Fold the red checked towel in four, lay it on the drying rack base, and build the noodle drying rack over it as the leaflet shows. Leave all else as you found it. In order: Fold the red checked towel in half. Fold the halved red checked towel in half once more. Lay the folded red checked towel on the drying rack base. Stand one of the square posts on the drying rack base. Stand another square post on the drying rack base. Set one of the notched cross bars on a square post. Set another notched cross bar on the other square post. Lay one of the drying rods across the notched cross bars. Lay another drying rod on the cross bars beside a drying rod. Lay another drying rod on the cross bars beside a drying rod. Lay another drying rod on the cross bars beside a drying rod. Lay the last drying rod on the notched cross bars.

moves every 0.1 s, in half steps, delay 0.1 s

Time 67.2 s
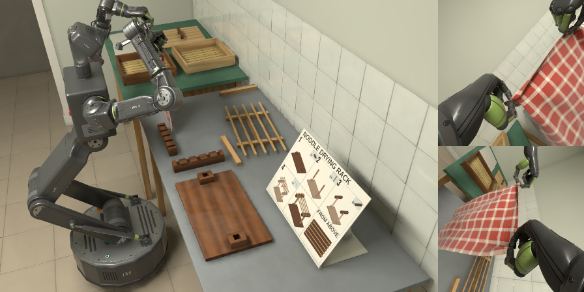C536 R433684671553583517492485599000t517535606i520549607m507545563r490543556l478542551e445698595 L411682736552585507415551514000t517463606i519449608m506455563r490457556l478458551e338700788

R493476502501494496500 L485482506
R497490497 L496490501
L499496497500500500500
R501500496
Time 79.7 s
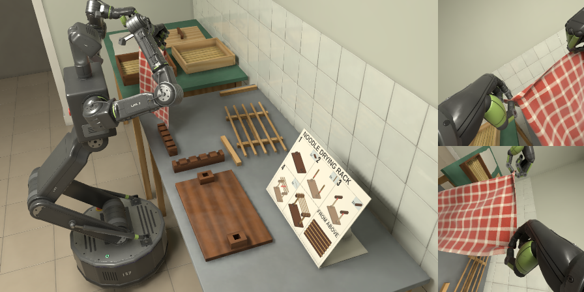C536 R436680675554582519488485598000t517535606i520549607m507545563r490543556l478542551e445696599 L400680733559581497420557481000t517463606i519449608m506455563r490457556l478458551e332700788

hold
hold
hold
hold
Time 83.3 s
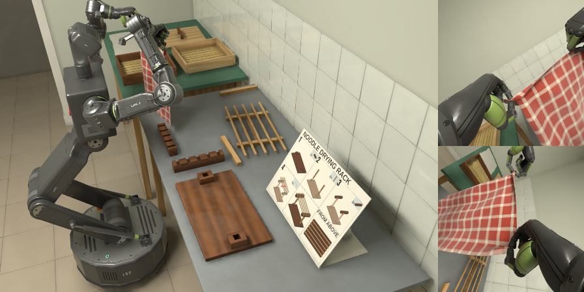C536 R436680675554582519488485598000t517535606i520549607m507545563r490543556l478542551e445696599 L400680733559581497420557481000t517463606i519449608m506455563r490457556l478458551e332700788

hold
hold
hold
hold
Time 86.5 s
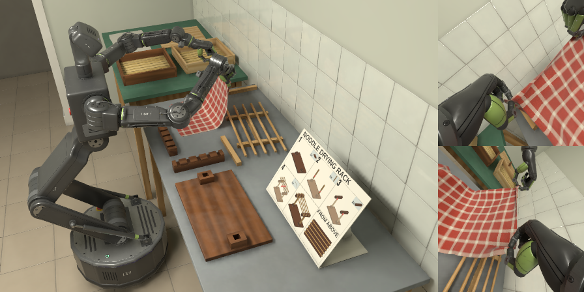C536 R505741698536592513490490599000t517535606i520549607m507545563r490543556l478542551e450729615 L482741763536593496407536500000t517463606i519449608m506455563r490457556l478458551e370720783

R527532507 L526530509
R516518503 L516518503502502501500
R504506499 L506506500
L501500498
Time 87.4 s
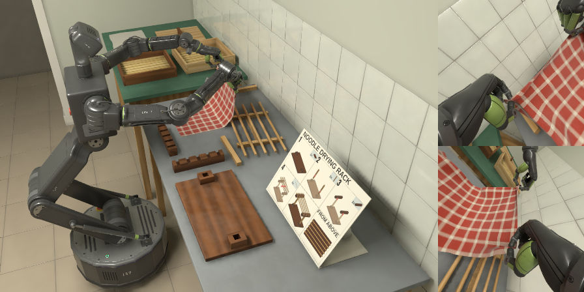C536 R512750700535593512490490599000t517535606i520549607m507545563r490543556l478542551e449730621 L489750765535594497406535503000t517463606i519449608m506455563r490457556l478458551e376723780

R489498494 L489498496498498499500
R479500493 L479498493
R462502489500502500500 L465500490496494499500e471498516
R446504484e502526452 L450504485492492497500e457500521
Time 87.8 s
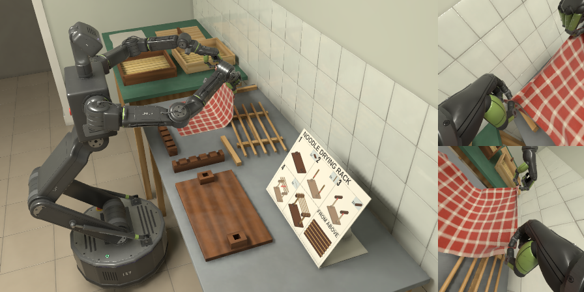C536 R509750700536593512491490599000t517535606i520549607m507545563r490543556l478542551e449731619 L486750764535594497406535502000t517463606i519449608m506455563r490457556l478458551e374723781

R432506481500502500500 L436506482491490497500
R422508480 L426506481489488496500
R419514478 L424512480488488498500
R421520477500502500500 L426520481491490497500
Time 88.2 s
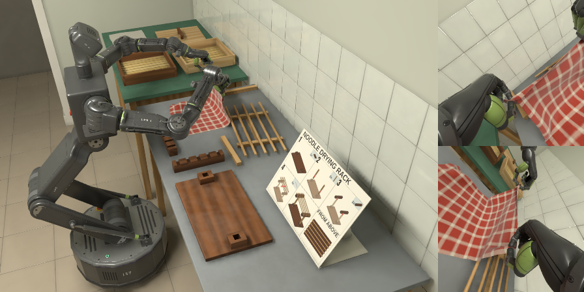C536 R495752696536592512492490599000t517535606i520549607m507545563r490543556l478542551e449738608 L472752761538592493408538491000t517463606i519449608m506455563r490457556l478458551e362724787

R429530478 L431530480495494496500
R433540479 L435540480497496497500
R436548478501500503500 L439548479499498496500
R439554479 L441554480499500496500
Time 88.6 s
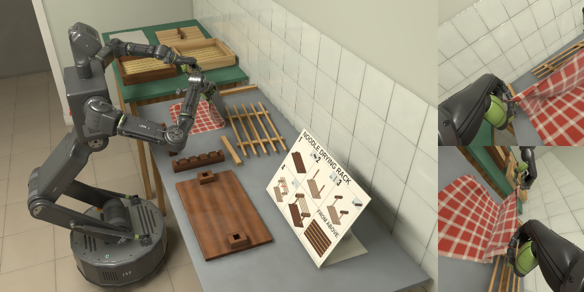C536 R479759692537592512493490599000t517535606i520549607m507545563r490543556l478542551e447745597 L458759757541591491409540485000t517463606i519449608m506455563r490457556l478458551e348728790

R442556478 L441556480502500494500
R444554479 L443556481502500494500
R445554481 L445556481502500494500
R447552482 L449554482502500494500
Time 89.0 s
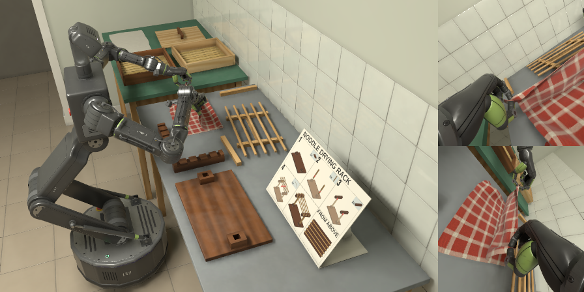C536 R467772687536593512493490599000t517535606i520549607m507545563r490543556l478542551e442753589 L445771753545589492411544485000t517463606i519449608m506455563r490457556l478458551e337732791

R450550481 L451550483502500494500
R451550481 L451548483502500494500e469502498
R453548482 L451546481502500494500
R453544482 L455544483502500494500
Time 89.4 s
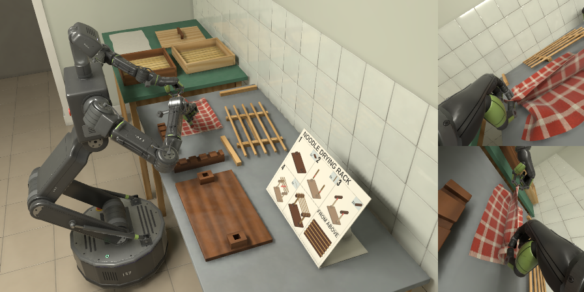C536 R456783684536593512493490599000t517535606i520549607m507545563r490543556l478542551e437760583 L435783749549587494413548486000t517463606i519449608m506455563r490457556l478458551e329734790

R455536484 L456538485501500496500
R458528486 L458530488503500497500
R467520486 L464520488504500495500
R472514488e491502489 L472512488
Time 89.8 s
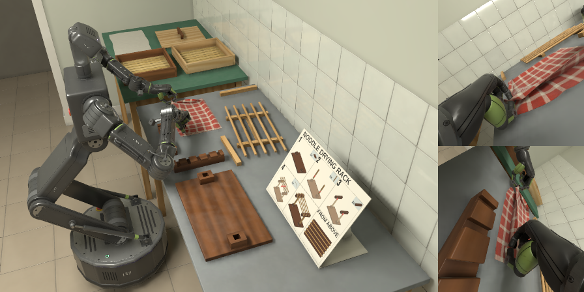C536 R447791681536593512493490599000t517535606i520549607m507545563r490543556l478542551e432765579 L426790746552585495415551486000t517463606i519449608m506455563r490457556l478458551e324735789

R480508491 L481506494501500498500
R489502494t501508496 L489504496
R495502496t501504498i501498498m500500502r500499502l500499501 Lt501496498i501503497m500500502r500501502l500501501
Rt500498500i499509500m500499503r500498506l501499503 Lt500504501i499492499m500501507r500502506l500501503
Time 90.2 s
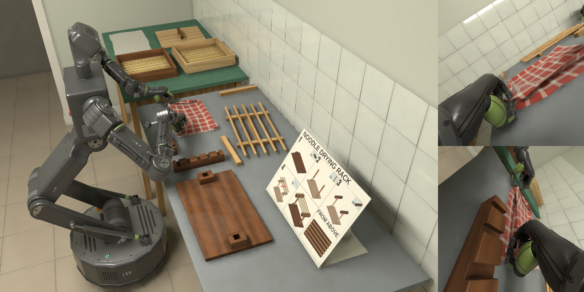C536 R443792680536593512493490599000t517535606i520549607m507545563r490543556l478542551e430766577 L422792745553585496416552487000t517463606i519449608m506455563r490457556l478458551e322735789

Rt500493500i498516501m500499509r500497506l501498507 Lt500509500i498486500l501503506
Rt500492501i497516501m500500507r500499507l500499504 L499498497t500510500i498486500m500501508l501502507
Rt500495500i498509501m500500506 Lr500500502
Rm500500503r500501503l500500502 Lt500505501i500497500m500500504r500500502
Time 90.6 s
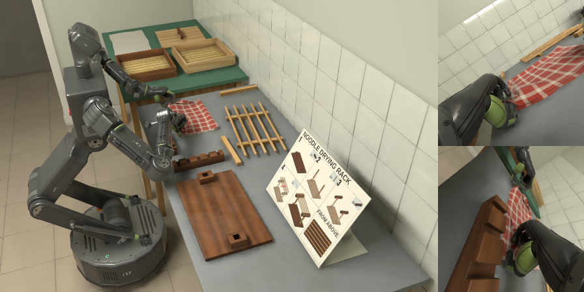C536 R443793680536593512493490599012t517528607i518565607m507544571r490540564l478540556e430766577 L422792745553585496416552487009t517469605i517435608m506457572r490459562l479461558e322735789

Lt500505501r500500502
R498498499r500500501 Lt500505502r500500502
R496494494499500504500l501500501 L492500499t500506502r500500502
R493490489497500509500 L484496499r500500502
R489486483494500517500 L475492500501500498500t500505501
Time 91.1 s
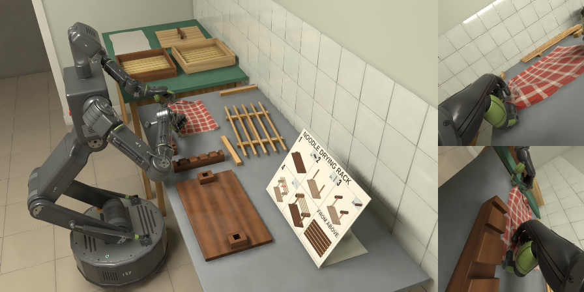C536 R443792679535593511493490599013t517528606i517567608m507544574r490540566l478540558e430766576 L422791745553585495416552487012t517471606i518433608m506457574r490460565l479461559e321734789

R488480479493500521500t499494500i499506500l500499501 L468484500t499511500i499494500
R493468483494500517500t499491501i499508500 L473470499t499508500i499493500
R499460489496500511500t499493500 L484460499t499503499i499494500
R504462495498500506500 L492460499
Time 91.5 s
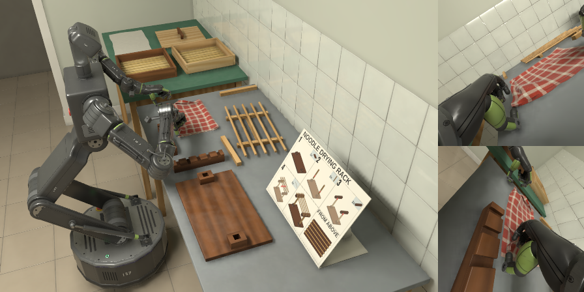C536 R440788676523597507494494600021t517522606i517572608m507544574r490540566l479539559e433762576 L416788745554584496416553487025t517482607i517428608m506457574r490460566l479461559e316729788

R504470499 L498468499
R502484501 L501482498
hold
hold
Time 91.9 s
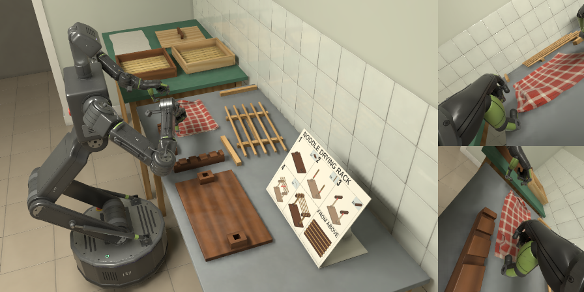C536 R441782675520598507494495600025t516519606i516575608m507544574r490540566l479539560e435759577 L415782745554584496416553487025t516481606i516426608m506457574r490460566l479461559e313725788

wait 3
R501500498 L500500500
hold
L500500500
hold
hold
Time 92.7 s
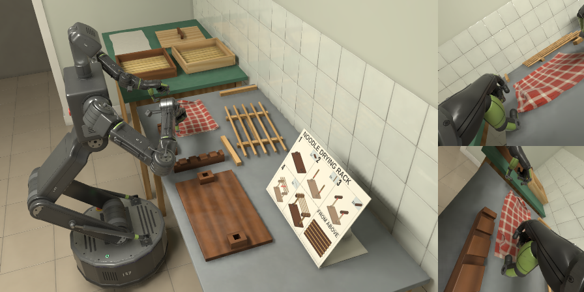C536 R441782675520598506494495600025t516519606i516575608m507544574r490540566l479539560e435759577 L415782746554584496416553487025t516481606i516426608m506457574r490460566l479461559e313725788

R504502499501498504500 L510498491501504503500
R510506501499496508500 L521496482502508505500
R518512504497494516500 L539494467506514508500
R523514508495492520500 L556494454509520511500
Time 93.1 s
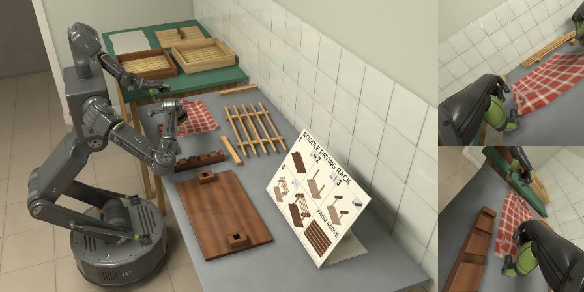C536 R442783676516599506492495600025t516519606i516575608m507544574r490540566l479539560e435759577 L418782743551586495414551491025t516481606i516426608m506457574r490460566l479461559e315727788

R525516508497490520500 L571494442509526516500
R521514507498490518500 L580492434511530518500
R514508503498494512500 L582492429511532518500e628524495
R506502500498498506500 L580492428512530519500e633506489
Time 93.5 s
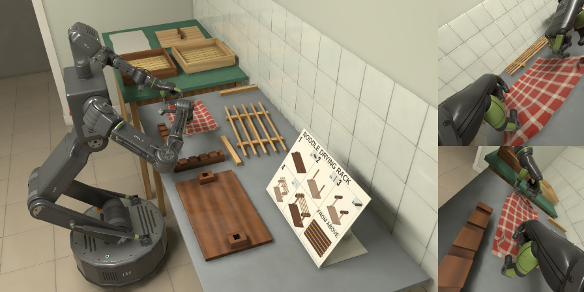C536 R447787678501600504486496599025t516519606i516575608m507544574r490540566l479539560e437759581 L434781731539592491409540512025t516481606i516426608m506457574r490460566l479461559e334738790

R501500498 L580490428512530519500e632492480
L578490425511532518500
L580492428511532518500
L580492428511532518500
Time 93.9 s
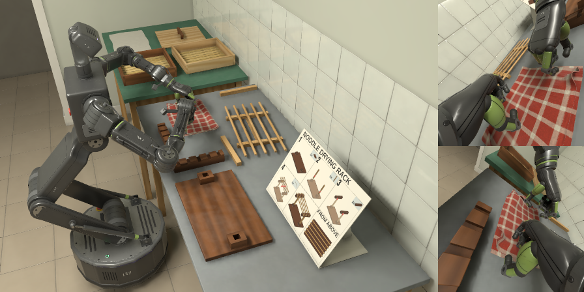C536 R447787678500600503486497599025t516519606i516575608m507544574r490540566l479539560e437759582 L451780716524597492410525536025t516481606i516426608m506457574r490460566l479461559e363737785

L580492428511530518500
L580492428512530519500
L579494430511530517500
L574498432509530516500
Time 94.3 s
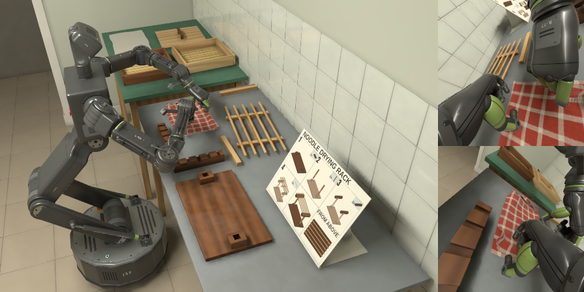C536 R447787677500600503486497599025t516519606i516575608m507544574r490540566l479539560e437759582 L469779701508600497419508558025t516481606i516426608m506457574r490460566l479461559e388731771

L562506443508524513500
L547516457507518511500
L527526476504512506500
L512530489
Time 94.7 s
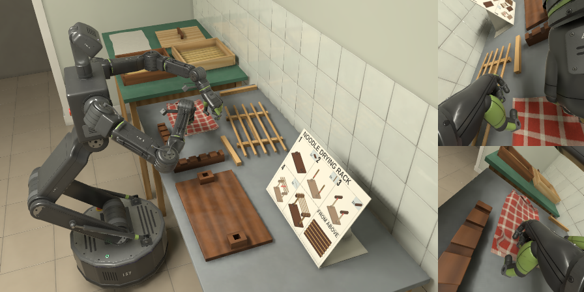C536 R447787677500600503486497599025t516519606i516575608m507544574r490540566l479539560e437759582 L481782689497600502429497571025t516481606i516426608m506457574r490460566l479461559e404730751

L504526499500502500500
L499518502
hold
L498500499
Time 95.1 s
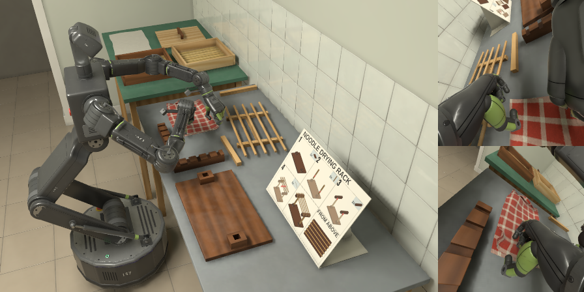C536 R447787677500600503486497599025t516519606i516575608m507544574r490540566l479539560e437759582 L482787689497600502431496572025t516481606i516426608m506457574r490460566l479461559e406733747

hold
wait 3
R497498501 L497498503
R495498502
L495496502
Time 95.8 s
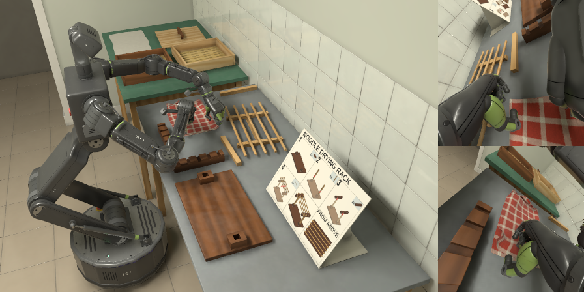C536 R447787677500600503486496599025t516519606i516575608m507544574r490540566l479539560e437759582 L482787689497600502431496572025t516481606i516426608m506457574r490460566l479461559e406734747

Le499494502
hold
hold
R499506497 L497506501
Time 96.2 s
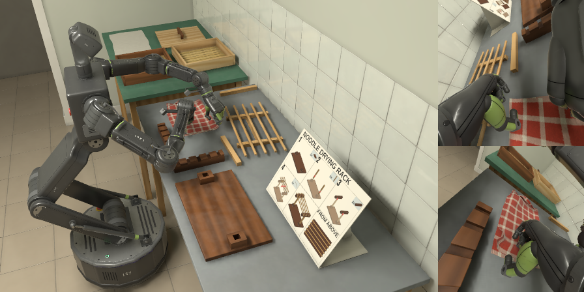C536 R447787678500600503486496599025t516519606i516575608m507544574r490540566l479539560e437759582 L482787689497600502431496572025t516481606i516426608m506457574r490460566l479461559e406733748

R498520495 L496522501
R496532492 L492534499
R497536490 L492536499
R496530492 L494528500
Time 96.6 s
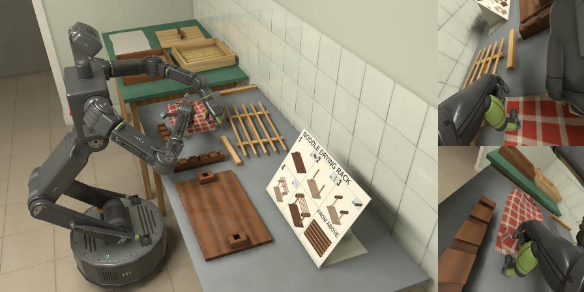C536 R447793676500600503486497599025t516519606i516575608m507544574r490540566l479539560e436760580 L481793689497600502431496572025t516481606i516426608m506457574r490460566l479461559e405735748

R497516497 L496516501
R498508499 L496506501
R498506499 L497504501
L499504502
